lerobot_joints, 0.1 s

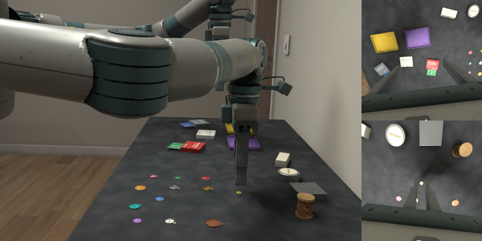R joints 83 12 -85 76 82 -92 64, 674 -7 838, 0 0 -100, 0 -100 0, 21. L joints 82 46 -59 92 85 -115 44, 637 343 993, 0 0 -100, 0 -100 0, 128. Torso joints 625. Camera 591 -738 1135, -6 97 -23, 100 6 1
{"right_j1.pos": 82.9, "right_j2.pos": 12.0, "right_j3.pos": -84.5, "right_j4.pos": 76.5, "right_j5.pos": 82.0, "right_j6.pos": -92.2, "right_j7.pos": 64.0, "right_grip.pos": 16, "left_j1.pos": 82.3, "left_j2.pos": 46.0, "left_j3.pos": -59.2, "left_j4.pos": 92.0, "left_j5.pos": 85.0, "left_j6.pos": -115.2, "left_j7.pos": 43.5, "left_grip.pos": 100, "t1.pos": 625.0}

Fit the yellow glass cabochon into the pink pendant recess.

{"right_j1.pos": 81.2, "right_j2.pos": 11.8, "right_j3.pos": -85.1, "right_j4.pos": 76.0, "right_j5.pos": 80.6, "right_j6.pos": -90.8, "right_j7.pos": 63.8, "right_grip.pos": 16, "left_j1.pos": 82.3, "left_j2.pos": 46.0, "left_j3.pos": -59.2, "left_j4.pos": 92.0, "left_j5.pos": 85.0, "left_j6.pos": -115.2, "left_j7.pos": 43.5, "left_grip.pos": 100, "t1.pos": 625.1}
